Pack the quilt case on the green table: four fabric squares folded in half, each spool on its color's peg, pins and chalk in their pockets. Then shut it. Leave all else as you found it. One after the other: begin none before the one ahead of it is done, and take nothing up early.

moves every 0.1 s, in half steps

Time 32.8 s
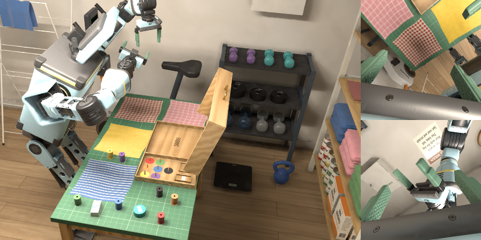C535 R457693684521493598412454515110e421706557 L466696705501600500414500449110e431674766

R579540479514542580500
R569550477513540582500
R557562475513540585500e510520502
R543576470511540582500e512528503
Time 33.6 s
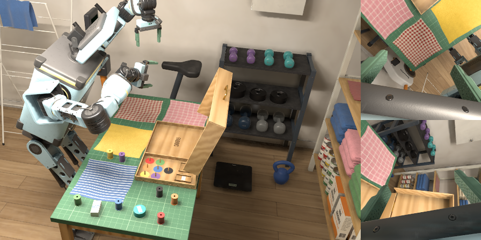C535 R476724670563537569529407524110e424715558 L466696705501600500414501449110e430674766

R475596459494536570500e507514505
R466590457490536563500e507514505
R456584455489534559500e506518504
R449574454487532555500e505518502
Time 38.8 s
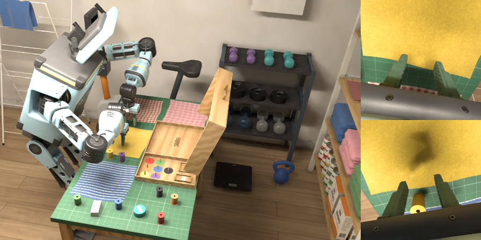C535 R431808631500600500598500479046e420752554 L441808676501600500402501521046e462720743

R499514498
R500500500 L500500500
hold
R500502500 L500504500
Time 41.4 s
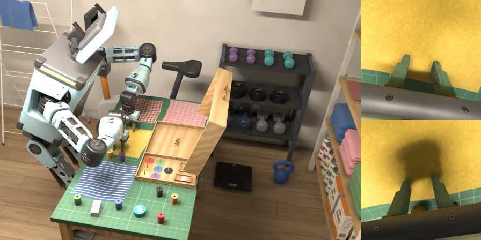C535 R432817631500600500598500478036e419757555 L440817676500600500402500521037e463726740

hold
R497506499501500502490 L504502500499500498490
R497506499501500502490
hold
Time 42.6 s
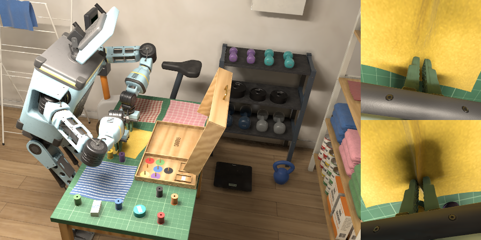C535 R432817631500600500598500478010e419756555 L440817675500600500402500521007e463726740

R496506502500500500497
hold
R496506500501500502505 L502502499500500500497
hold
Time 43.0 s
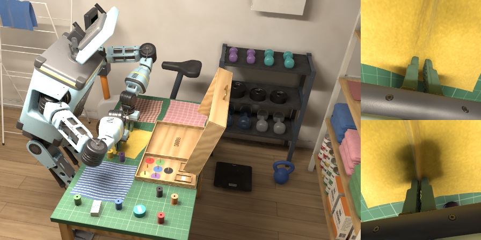C535 R432817631500600500598500479008e419757555 L441817675500600500402500521007e463726740

hold
R500506500 L503502501502500499505
hold
hold
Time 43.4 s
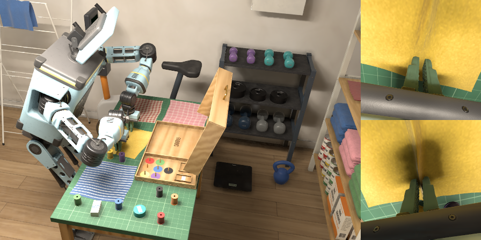C535 R432817631500600500598500479008e419757555 L441817675500600500402500521008e463726740

hold
R500506500500500500495 L500502500500500500495
hold
hold
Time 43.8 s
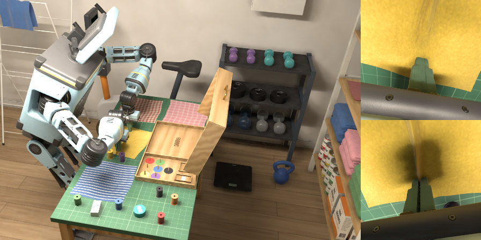C535 R432817631500600500598500479002e419757555 L441817675500600500402500521000e463726740

hold
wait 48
L503490501
L504482500500500500523
L507486496500502500500
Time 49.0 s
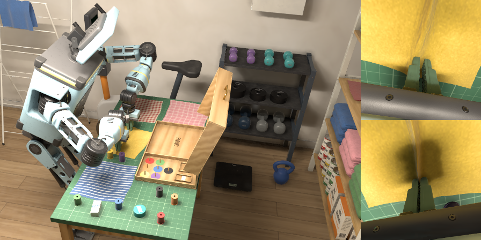C535 R432817631500600500598500479002e419757555 L441815675500600500402500522013e463725741

L509494496500504500540
L512498497501504502500
L512502497501504502500
L507508496
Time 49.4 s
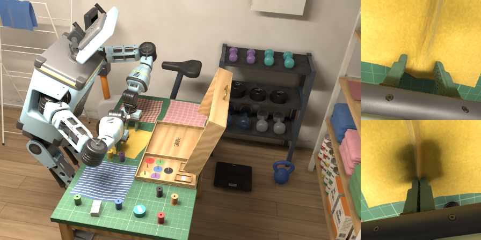C535 R432817631500600500598500479002e419757555 L443815674500600500403500524046e463724741

L502516499
L500518500
L500516500
hold
L500508500
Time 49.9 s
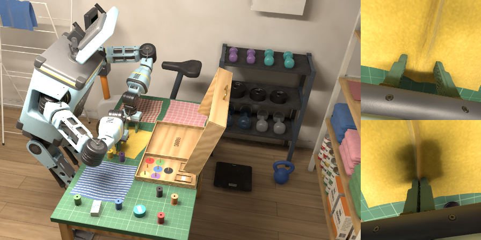C535 R432817631500600500598500479002e419757555 L443817674499600500403499525046e463726740

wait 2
L500508500500500500490
L500508500500500500490
L500508500499500498490
L501508502499500498490
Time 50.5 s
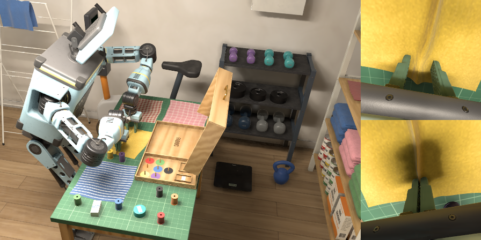C535 R432817631500600500598500479002e419757555 L443817674500600500403500525036e463726740

L503508501500498500490
L506508499500498500490
L504508500500500500490
L503508501502500499491
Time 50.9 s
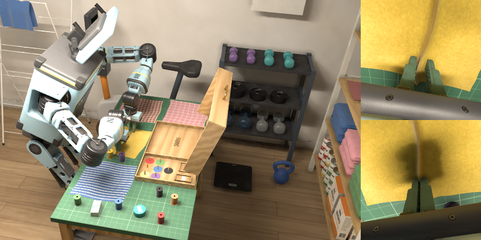C535 R432817631500600500598500479002e419757555 L443817674499600500403499525016e463726741

L501508502502500499492
L501508502500500500495
hold
hold
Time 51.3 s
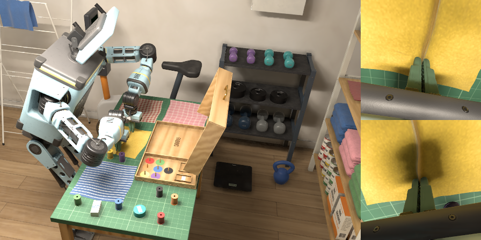C535 R432817631500600500598500479002e419757555 L444817674499600500403500525002e463726740

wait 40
R500490500 L501492502
R500476500 L501474502
R500466500 L500462500e496468506
R500462500 L500458500
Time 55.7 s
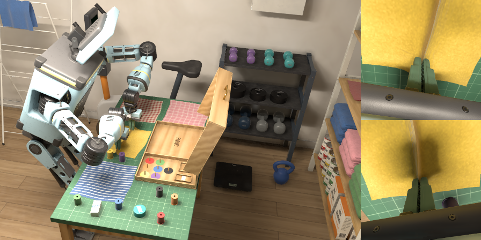C535 R432814631500600500598500479002e420754554 L444814674499600500403499525002e462723741

R505454502 L501452502499498498500
R511446504500498500500 L503446505500496500500
R512442505500496500500 L504442507500496500500
R512440505500496500500 L505440506500496500500
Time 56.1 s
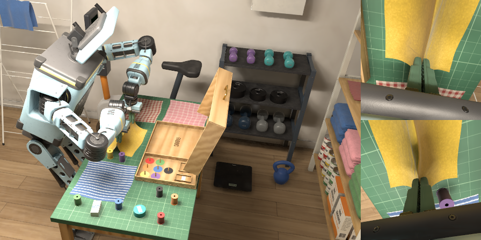C535 R433803632500600500598500479002e422748555 L444802675500600500403500523002e461716745

R512442505 L505440506500494500500
R513442505501498502500 L504440507e487460515
R513442505501496502500 L504442507502496499500
R512442505 L504442507502494499500
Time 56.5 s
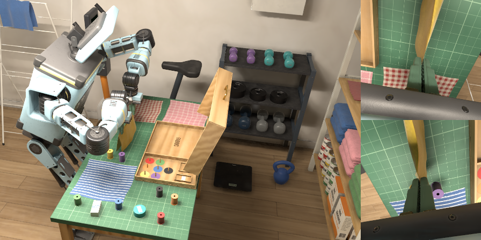C535 R436789633500600501598500482002e424740556 L445789677500600500402500520002e458707749

R512444505498498501500 L504444507500494500500
R512446505500496500500 L504446507
R508466503 L502468504500498500500
R502490499500500500500 L500490500
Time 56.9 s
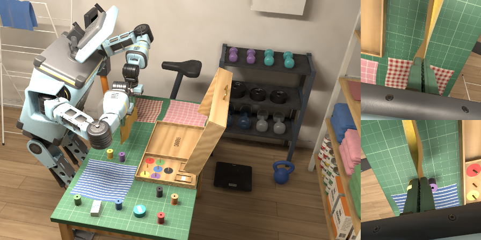C535 R438777634500600501599500484002e426735558 L446777678501600500401501516002e456702753

hold
R500502500
hold
hold
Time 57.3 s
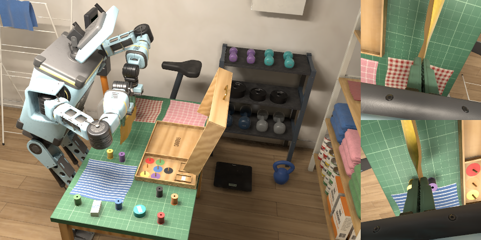C535 R438777634500600500599500484002e426735558 L446776678501600500401500516002e456702752

hold
hold
hold
hold
hold
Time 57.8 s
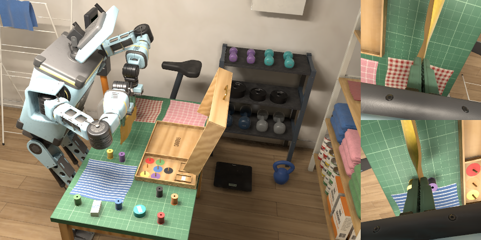C535 R438777634500600500599501484002e426735558 L446777678500600500401500516002e456702752

R523500506498500496500 L521500507500500496500
R546500511498500492500 L542500513498500492500
R556500515499500489500e516490519 L551500518498500492500
R557500512499500489500 L552500515498500492500e494500519
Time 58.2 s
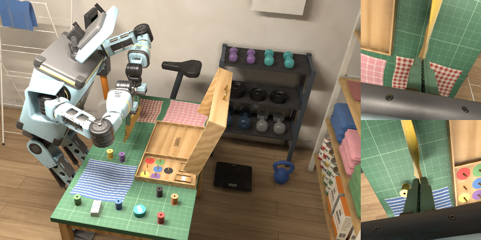C535 R446777636504600500599496484002e429734561 L453777680505600499401505516002e455703756

R562500503498500487500 L558500505499500489500e495494504
R570500493498500487500 L567498492497500486500
R574502488498500487500 L572502487497500486500
R574502488497500486500 L574502488497500486500
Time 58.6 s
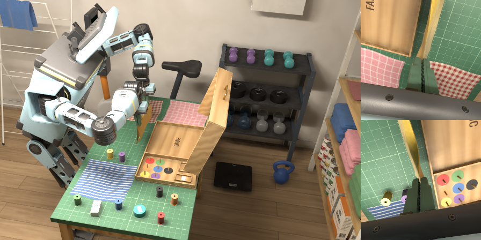C535 R459777635512599498598488484002e430733563 L465777680513599498402513516002e455704756

R573502489497500486500 L573502489497500486500
R572502487497500486500 L571502490497500486500
R572502487497500486500 L573500489497500486500e506504484
R572502487497500486500 L572500487497500486500e506502479
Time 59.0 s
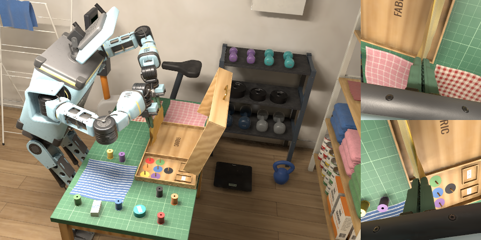C535 R477777632523597496596477484002e431734565 L484777677524597496404524516002e457705753

R574500488499500485500 L573500489497500486500
R574500488499500485500e508496512 L573502489497500486500
R573500489497500486500e510494515 L573500489497500486500
R572500487497500484500e511498517 L571500490498500487500
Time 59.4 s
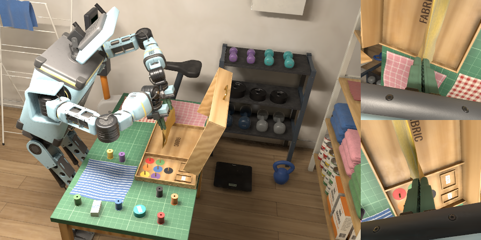C535 R491778630532595495593468485002e433733568 L498777675533594494407533515002e458708750

R573500489497500486500e508500516 L573500489497500486500
R572500487497500486500 L573500489497500486500
R572502487497500486500 L573502489497500486500
R570504488497500486500 L570502488497500486500
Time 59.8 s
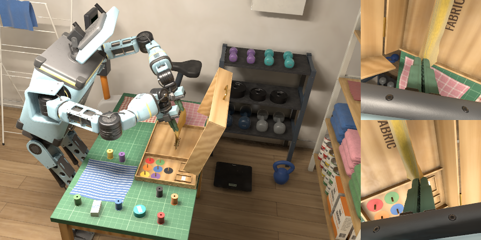C535 R509778627542590493589457486002e436733572 L516777672543590492411544515002e460711744

R564506489498500487500 L563504492498498487500
R556508491499502489500 L556508491499500489500
R552510492499502489500 L552510492499500489500
R551512491499500489500 L552510492497500490500
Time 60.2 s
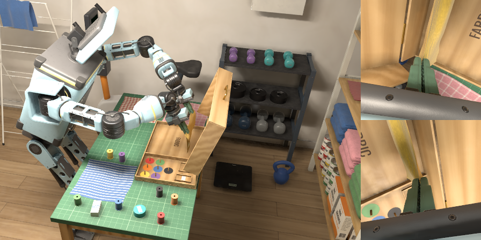C535 R522779625550586492585450486002e438735577 L529779669550586492415551514002e461715739

R552512492497500490500 L552510492497500490500
R551510491497500490500 L550510493500500491500
R537510493 L538510495499500494500
R524510495500500496500e507500514 L524510495
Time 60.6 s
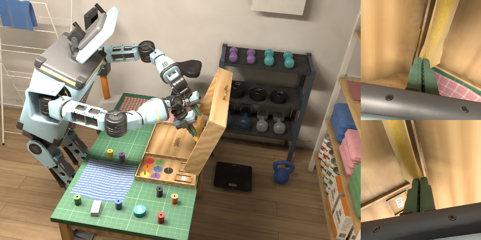C535 R533782623555583491582445487002e440737582 L539781668555583490418556513002e462720733

R518510496 L519510498501500497500
R518510496 L517512498501500497500
R519512498 L517510498
R516512497499500498500 L517510498
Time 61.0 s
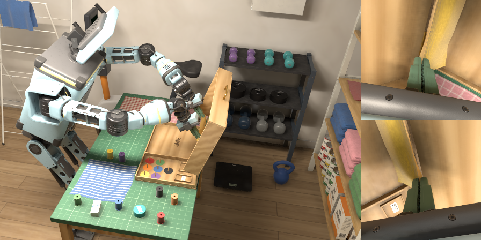C535 R537784623556583491582444487002e441738586 L543784667556582491419557513002e463723730

R510508497 L511506499499500498500
hold
hold
L501500502
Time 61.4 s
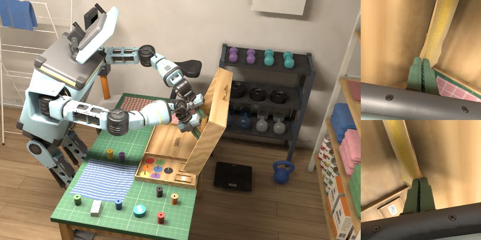C535 R538785623556582491581443487002e441739587 L544784667557582490419558513002e463724729

hold
hold
hold
hold
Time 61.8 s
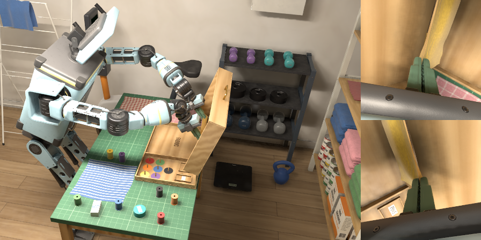C535 R538785623556582491581443487002e441739587 L544784667557582490419558513002e463724729

hold
hold
hold
hold
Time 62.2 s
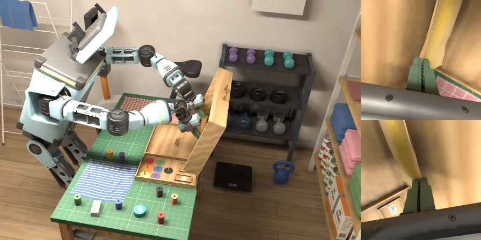C535 R538785623556582491581443487002e441739587 L544784667557582490419558513002e463724729

R499506498 L498506501
R497512499 L498514501
R498516501 L498518501
R498516501 L498516501
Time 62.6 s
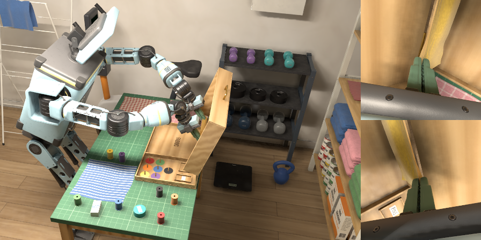C535 R538787623556582491581443487002e441740586 L544787667557582490419558513002e463725729

R492516502 L492516502
R487516502 L487516502e500496504
R485516501 L486516503
R485516501 L486514503
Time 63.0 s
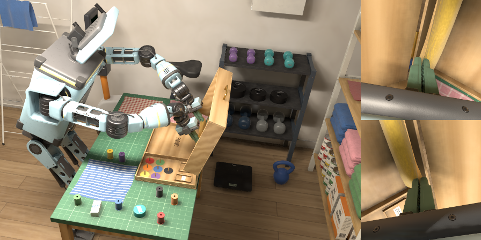C535 R535790623557582491581443487002e440741585 L542790667557581490420558513002e463725730

R481518502 L481518502
R479518503 L479518503
R477520502 L479520503
R477520502 L478520504
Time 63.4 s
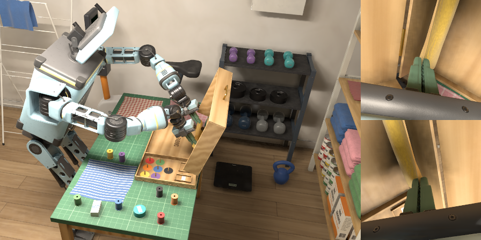C535 R532794624557582491581443487002e439744581 L538794668557582490419558513002e463725733

R478520504 L478520504
R479520503 L479520503
R478520504 L478520504
R478520504 L478520504
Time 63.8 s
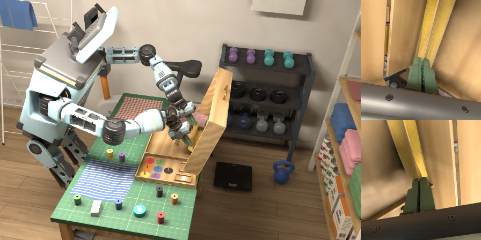C535 R526799625557582491581443487002e437746578 L532799669557582490419558513002e463726736

R479520502 L479520503
R477520502e497504490 L478520504
R479518503 L479518503
R479516503 L481516502
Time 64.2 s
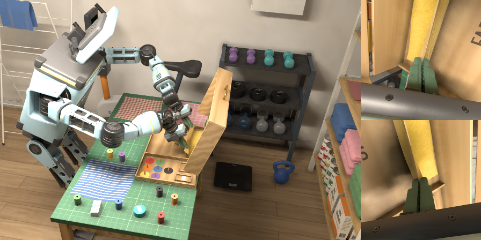C535 R521803625557582491581443487002e436748576 L528803670557582490419558513002e463727738

R479516503 L481516502
R479518503 L479516503
R481518502 L479516503e500500504
R481516502 L479518503e500498500
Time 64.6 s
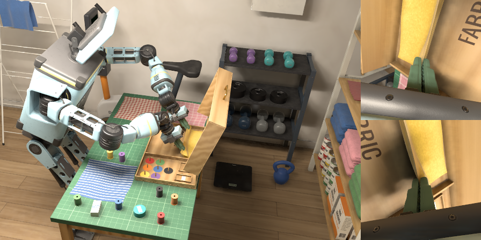C535 R517807626557582491581443487002e434750574 L524806670557582490419558513002e463728739

R481516502 L481516502e500504504
R481516502 L481516502e500506504
R478520504 L479518503
R481514502 L484514503
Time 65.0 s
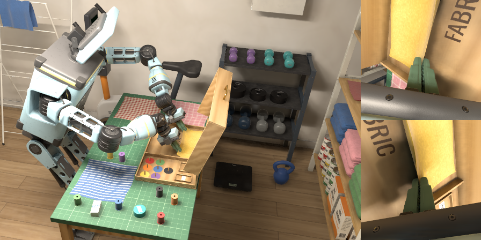C535 R513811627557582491581443487002e433752572 L519810671557582490419558513002e463728740

R487510502 L488512503
hold
L500500500
hold
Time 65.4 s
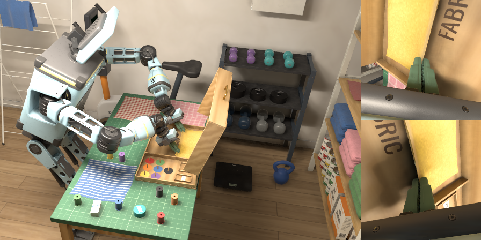C535 R511812627557582491581443487002e433752572 L517812671557582490419557513002e463729741

R500500500500500500507 L500500500500500500507
hold
R500498500500500500506 L500498500500500500506
hold
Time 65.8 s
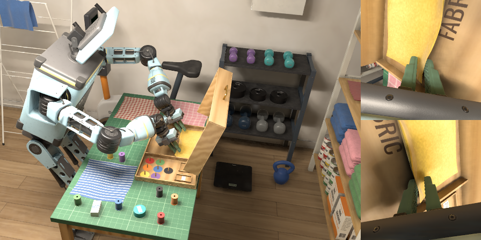C535 R511812627557582491581443487014e433752572 L517812671557582490419557513014e463729741

R500498500 L500496500
R490494503 L489494501
R478492504500500500504 L477492502500500500504
R471492505 L469492504
